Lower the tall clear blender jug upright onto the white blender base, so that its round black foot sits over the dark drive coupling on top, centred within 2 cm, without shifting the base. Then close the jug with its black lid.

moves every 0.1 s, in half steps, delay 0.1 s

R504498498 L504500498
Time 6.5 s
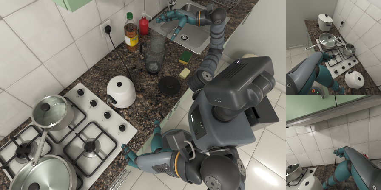C562 R526622400424556466446475580096t515488623i521606624m504606625r487607622l472604602e602663405 L499611275475560576577465553096t515512623i521394624m504394625r487393622l472396602e545620205

R504502498503498500500t500506501i500494501m500494500r500494500l500496502
R504508501508496499500t500511501i500489501m500488500r500488500l500491504
R506516505517492495500t500511501i500488501m500488500r500488500
R511524509522488492500t500512500i500488500m500488500r500488500l500496502
R512532510528484491500t500512500i500489500m500488500r500488500l501494503
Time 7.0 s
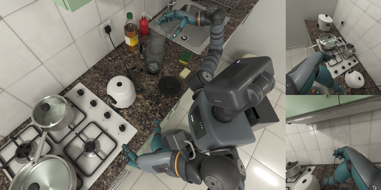C562 R527624401427561468442469575079t515500624i521593626m504594625r488594622l472596606e602665405 L499611275475560576577465553096t515512623i521394624m504394625r487393622l472396602e545620205

R514534511530482491500t500512500i500490500m500488500r500488500l501489503
R514536511532482490500t500502500i500501500m500499500r500495500
R515536510533482491500t501513499i500494499m500497499r500496500l500491500
R514536509533482491500t500501500i500497500m500497500l500499500
R512536510533482491500t500503500i500495500m500495500r500496500l500497500
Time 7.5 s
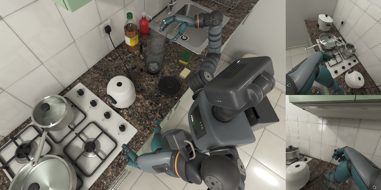C562 R530635405438575476427456553052t516515624i521581625m504583625r488581622l473582609e602671403 L499611275475560576577465553096t515512623i521394624m504394625r487393622l472396602e545620205

R514536511533482491500t500501500m500500501
R515536510532482490500t501519497i500490499m500497499
R514536509532480490500t500501500i500498500m500498500
R514538509533480491500i500501500
R511540509533482491500t499491501
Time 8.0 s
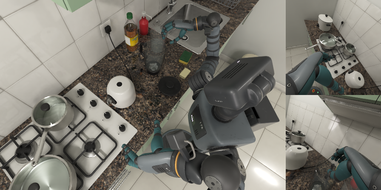C562 R534646409448585491416452524039t516522624i521575625m504578625r488578622l473581609e602677401 L499611275475560576577465553096t515512623i521394624m504394625r487393622l472396602e545620205

R507542508530484491500
R499540507521490494500e495524491
R492534504511494496500e492524491
R492522501
R497510497
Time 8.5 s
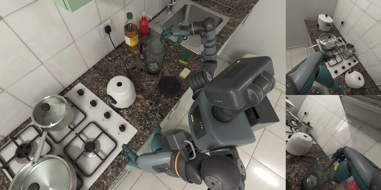C562 R533656412454589502411454505047t515516624i521577625m504578625r488578622l473581609e601683398 L499611275475560576577465553096t515512623i521394624m504394625r487393622l472396602e545619205

L503500497
hold
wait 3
R504496498
hold
R504498498
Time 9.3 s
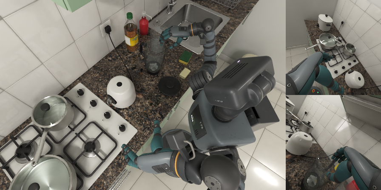C562 R533657411454589502411454506047t515516624i521577625m504578625r488578622l473581609e601684397 L499611275475560576577465553096t515512623i521394624m504394625r487393622l472396602e545619205

hold
hold
R503512497502500501500t500504500i500497500m500497500r500496500l500497500
R500526497t500505500i500495500m500495500r500495500l500495500e492528488
R498538496t500505500i500495500m500495500r500495500e481540485
R498544496t500504500i500495500m500495500r500495500l500495500e484542479
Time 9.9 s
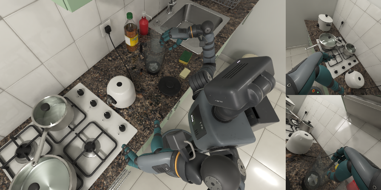C562 R533661411453588503412453505039t515520624i521574625m504574625r488574622l473577609e601687396 L499611275475560576577465553096t515512623i521394624m504394625r487393622l472396602e545620205

R500548500t500504500i500495500m500495500r500495500l500495500e476546475
R500548500t500504500i500495500m500495500r500495500l500495500e441556481
R501540498t500504500i500495500m500495500r500495500l500495500e419554489
R500528497t500504500i500495500m500495500r500495500l500495500e423538494 L501500498
R501514498t500504500i500495500m500495500r500495500l500495500e456518498
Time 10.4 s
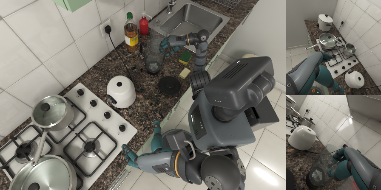C562 R532673411453588503412453505026t515526624i521566625m504567625r488566622l473569609e588701390 L499611275475560576577465553096t515512623i521394624m504394625r487393622l472396602e545620205

Rt500504500i500495500m500495500r500494500l500495500e486502501
Rt500499500i500495500m500495500r500494500l500495500
Ri500495500m500495500r500494500l500495500
Ri500495500m500495500r500494500l499500500 E500498
Ri500495500m500495500r500494500l500501500 E500485
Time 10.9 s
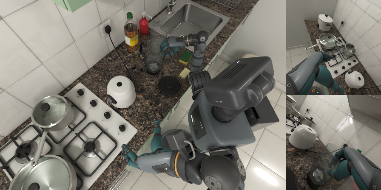C562 R532674411454589503412453505017t515526624i521558626m504559625r488557622l473562609e582703390 L499611275475560576577465553096t515512623i521394624m504394625r487393622l472396602e545620205

R504500498500500500500i500494500m500495500r500495500 E500467
Ri500495500m500495500 E500457
Rt500506499i500498499m500499499l500499500 E500464
Rt500508499i500498498m500500499r500497500
Rt500508499i500498499m500500499r500496500
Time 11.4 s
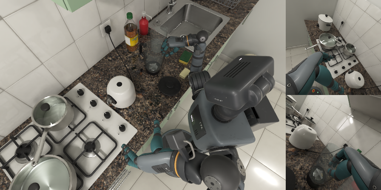C562 R532674411454589503411454505009t515528624i521552625m504553625r488551622l473564609e582703390 L499611275475560576577465553096t515512623i521394624m504394625r487393622l472396602e545620205

Rt500505499m500499500
hold
Ri500498499r500498499
hold
Rl500498500
hold
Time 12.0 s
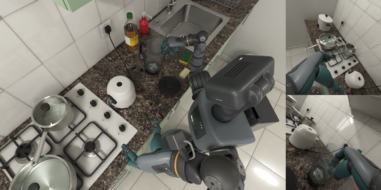C562 R532674411454589503411454505006t516530624i521551625m504552625r487548622l472564609e582703390 L499611275475560576577465553096t515512623i521394624m504394625r487393622l472396602e545620205

Li501500500m501500500r500516501l500505502
Li502500500r500543492l502529507
Li502500500m502500500r502561465l506557491
Lr503546448l507557463
Rt499504499l501498499 Ll504530455
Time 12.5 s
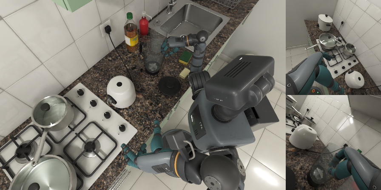C562 R532674411454589503411454505006t516530624i521551625m504552625r487548622l472563610e582703390 L499611275475560576577465553096t515512623i523395624m506394625r489452599l476445602e545620205

Lr501503482l500506469
Ll500500491
Rt499506499l501500500 Lr500499496l501500496
Rt501522493i499490496m500495498r501497498l501499500
Rt503536483i498482491m501491495r501495497 Lr500500498
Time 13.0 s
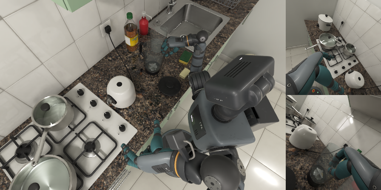C562 R532674411454589503411454505005t516531624i521551625m504552625r487548622l473563609e582703390 L499611275475560576577465553096t515512623i523394624m506394625r490460568l479462561e545620205

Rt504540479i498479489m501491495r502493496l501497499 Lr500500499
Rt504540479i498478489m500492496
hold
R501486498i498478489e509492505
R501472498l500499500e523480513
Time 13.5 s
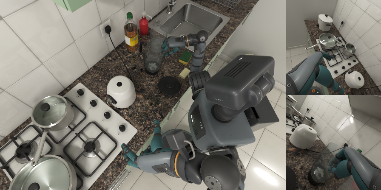C562 R532674411455589503411455505000t516534624i520549624m503547623r488548622l473561608e583703390 L499611275475560576577465553096t515512623i523394624m506394625r490460566l479461560e545620205

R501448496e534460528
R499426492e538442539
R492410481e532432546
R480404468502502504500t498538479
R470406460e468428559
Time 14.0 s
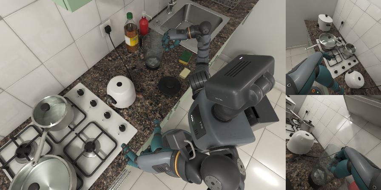C562 R530658409456590503411455506000t522537623i521549625m503545622r488546621l473560608e591690399 L499611275475560576577465553096t515512623i523394624m506394625r490460566l479461560e545620205

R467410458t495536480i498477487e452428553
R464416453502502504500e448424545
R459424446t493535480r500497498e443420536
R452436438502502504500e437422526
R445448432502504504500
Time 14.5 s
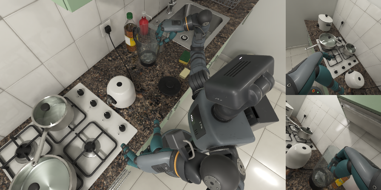C562 R519637396456590503411456507000t522537623i520550625m503545622r488545620l473560608e579667413 L499611275475560576577465553096t515512623i523394624m506394625r490460566l479461560e545620205

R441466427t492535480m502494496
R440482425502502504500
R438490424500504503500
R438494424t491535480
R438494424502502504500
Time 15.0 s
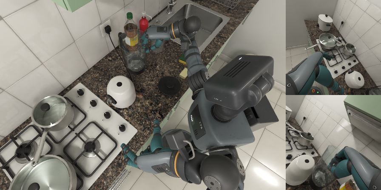C562 R501631376457590504410457510000t522537623i520550625m503545622r488545620l472560608e561649415 L499611275475560576577465553096t515512623i523394624m506394625r490460566l479461560e545620205

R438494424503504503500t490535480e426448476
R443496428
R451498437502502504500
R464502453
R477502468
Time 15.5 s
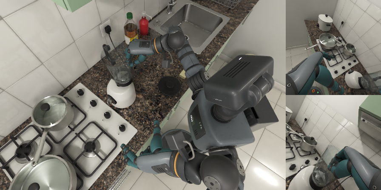C562 R484632358458591505410458512000t521537623i520550625m503545622r488546620l472560608e542636408 L499611275475560576577465553096t515512623i523394624m506394625r490460566l479461560e546619205

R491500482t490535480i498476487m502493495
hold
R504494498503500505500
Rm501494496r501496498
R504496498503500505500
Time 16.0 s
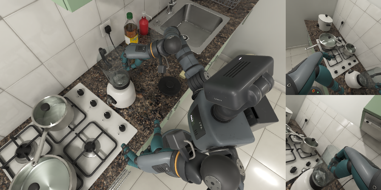C562 R482633355457590505411457512000t521537623i521550625m504545622r488546620l472560608e538634405 L499611275475560576577465553096t515512623i523394624m506394625r490460566l479461560e546619205

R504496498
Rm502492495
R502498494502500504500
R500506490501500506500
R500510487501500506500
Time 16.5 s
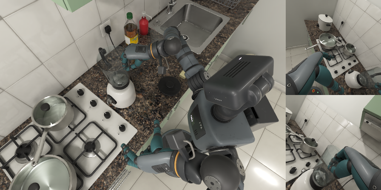C562 R482634354456590505411456512000t521537623i521550625m504545622r488546620l472560608e538635406 L499611275475560576577465553096t515512623i523394624m506394625r490460566l479461560e546619205

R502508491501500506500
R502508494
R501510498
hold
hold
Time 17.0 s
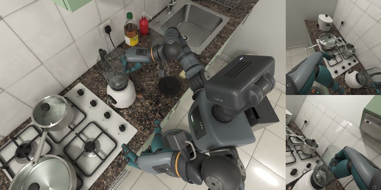C562 R481635353454589505412454513000t521537623i521550625m504545622r488545620l472560608e537636406 L499611275475560576577465553096t515512623i523394624m506394625r490460566l479461560e545619205

hold
R501508498
R501512498500500497500t494532484i498478488m501493495r501498499 Lt500499500i500503501m500501500
R500512503t495515494i499490495m501497498r500499500 L507506508500504503500t500494501i500510501m500507500
R501510508t500499500i501500500m499500500r499500500 L508516522502510504500t500488501i500513501m500512500
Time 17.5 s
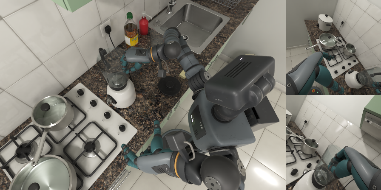C562 R481636353455589504412454513000t521538622i521550625m505545622r488545620l472560608e537636406 L499612275475560576577465553096t515511623i523397625m506395625r490460566l479461560e545619205

R502510510i500501500m498501500r500501500l500501500 L510530539501516506500t500492501i501505500m500512500
R502508510t499497500i500501500m499502500r500503500l500502500 L514546555501524508500t500495500i501503500m500505500
R504496508t498497500i500501499m500503500r500504500l500503500 L519556569502530510500t500498500i500501500
R506478502t498495500i500502499m500504500r500505500l500504500 L521562576503532513500t500488501i499507500m500504500r500500498l500499498
R507452498t496490501i500513500m498517502r499512501l500510501 L524564579503534513500t500498500i500501500m500502500r499500500l500500499
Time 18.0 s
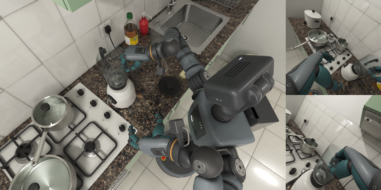C562 R481635355455589504412455513002t521535622i521555625m503549623r487549620l472563608e539637407 L502623290487558581589471535078t515500624i524407626m506406625r490460566l479461560e542624204

R508432496t496490502i500516499m500517501r500516501l500510501 L524564579503534513500r500500501
R533440494t496494502i500512500m501515502r501513500l501506500 L521564579504534514500m500499500r500500501l500500501
R568462493t497500501i500503500m502506501r501509500l501501500e518466497 L518566579503534513500e458528523
R580482516500496500500m501501501l501498500e546490519 L518566579503534513500e455528530
R576498549500490500500t499501500i500497501l500497500 L523566580503534513500e450534539
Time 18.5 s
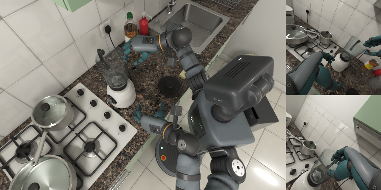C562 R490622355455589504412455512028t516526625i521569625m504568625r488567621l472572609e538629404 L508641312507555583598482504075t515498624i524408626m506408625r490460566l479461560e532632209

R554508580500486500500i500499500l500498500 L523566583503534513500e448538548
R530512599500482500500i500499500 L521564582503532513500
R517514606500482497500 L523564580503532513500
R515514605501482498500r500500501 L527564578503532513500
R517514603502480501500 L532562575503532513500
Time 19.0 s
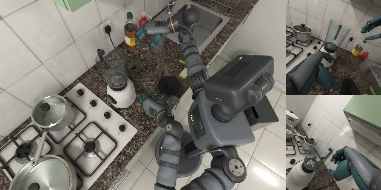C562 R501625379455589497410455500026t516526625i521567625m504567625r488568621l472570609e558646414 L515659335527555579596494471075t515498624i524408626m506408625r490460566l479461560e518642222

R517512603502480501500 L536560576503530513500
R517514603502482501500 L539560576503530513500e472542573
R515514605500482500500 L542560575503530513500e481538575
R515512599500482500500 L543558574503530513500
R513512588503484500500 L546556573502528510500
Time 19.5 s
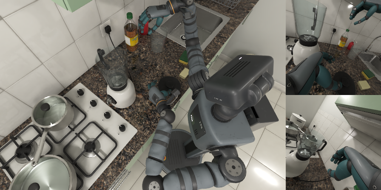C562 R504629408456589488412455483026t516526625i521567625m504567625r488568622l472570609e570657415 L527676356544557569583505444075t515498624i524408626m506408625r490460566l479461560e510655242

R513510567503488500500 L547558572502528510500
R509504546503492500500 L547558572503528513500e505546579
R507502523 L542560562502522510500e516566569
R503500505 L535564546501516506500e524576553
R503498497500500500500 L524556527499508504500e525566533
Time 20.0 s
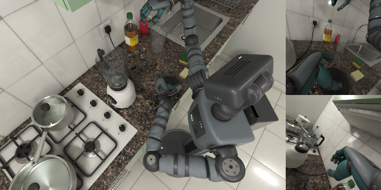C562 R506631423457589485414455476026t516526625i521567625m504567625r488568622l472570609e569655415 L539693375555560558565513425075t515498624i524408626m506408625r490460566l479461560e511668262

L513542513500502503500e522552518
L507524503e514532509
Le506512505
L501500498
hold
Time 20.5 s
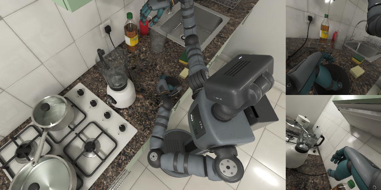C562 R506631423457589485414455476026t516526625i521567625m504567625r488568622l472570609e568655415 L542700378555561557563514424075t515498624i524408626m506408625r490460566l479461560e515680266

hold
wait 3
L504498495
hold
hold
L505508497t500499500m500501500e505510504
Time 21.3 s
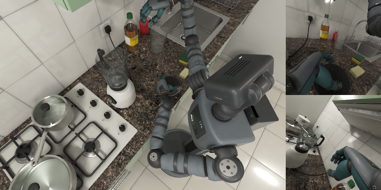C562 R506631423457589485414455476026t516526625i521567625m504567625r488568622l472570609e569655415 L542700378555561557563514424075t515498624i524408626m506408625r490460566l479461560e515680266

L505516497t500493500i500506500m500507500e510520503
L505522497t500488500i500511500m500512500e512524502
L507522498t500488500i500511500m500512500e513524503
L505520497t500489500i500511500m500511500e513522503
L503516497t500496500i500502500m500502500e512518502
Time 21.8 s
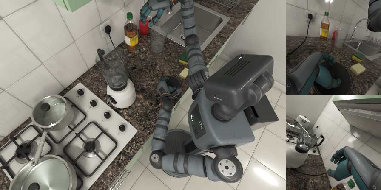C562 R506631423457589485414455476026t516526625i521567625m504567625r488568622l472570609e568655415 L543705378555561557563514424051t515486624i524420626m506420625r490460566l479461560e518685266

L501510498t501484498i499506499m500507498r500499498l500500498e506510505
Lt502469492i498513497m500515495r500500497e502502504
Lt502460486i498518496m499521493r500500497l501500497
Lt501466488i499512497r500500497
L504502498498500499500t501468489i499510498m500525493r500500497l501499498
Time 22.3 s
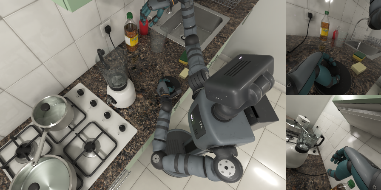C562 R506631423457589485414455476026t516526625i521567625m504567625r488568622l472570609e569655415 L543707378555561557563515424036t516478624i523434623m506419625r490460563l479461557e519688265

Lt500475493i500502500m500522495r500500497l501499498
Lt499482495i500497501m500519496r500500497l500500498
Lt499488497i500494501m500516497l500500498
L504498498t498495499i501491502m501513498r500499497l500500498
L504486498t498497500i501491502m501512499l500499498e501498506
L503466497500502500500t498498500i500497501m500510499e495490506
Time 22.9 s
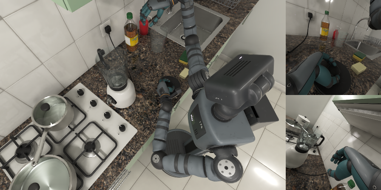C562 R506631423457589485414455476026t516526625i521567625m504567625r488568622l472570609e569655415 L543707378555561557563514424039t516479624i523431624m506419626r490460559l479460553e519688265

L501440493500504500500t499495499r499498499
L496422486500508500500t500492499i500502500m499509498
L489412473500516500500t501489498i500502499
L482408459500522500500t501486498i500503499m500511497l500499499
L478406454500518500500e468388464
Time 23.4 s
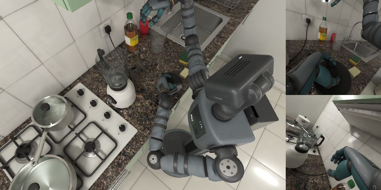C562 R506631423457589485414455476026t516526625i521567625m504567625r488568622l472570609e569655415 L541691375559561553558513420043t514483624i523429625m506422626r490457557l478459552e514676264

L475406454t500485498i500502500m500512497r500499499e479382460
Re494502501 L471408456501494498500e490390456
L468410456501480498500t500487498m500511497
L464410458500470500500t500489498i500499500m500510497
L463410460500466500500t500491499i500498501m500509498
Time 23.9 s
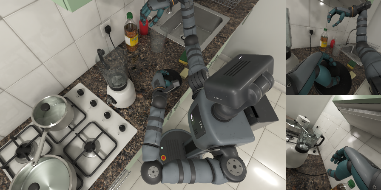C562 R506631423458589485414455476026t516526625i521567625m504567625r488568622l472570609e568655415 L533665363559561553557514419040t515482624i523431624m506422626r490457556l478458551e509647251

L463410463500464500500t500493499i500497501m500508498
L463410463500462500500r500501500
L462412461500462500500t500493499r500501501l501501501e527436470
L462412461500464500500i500499500e531434474
L462410461500464500500m500508498
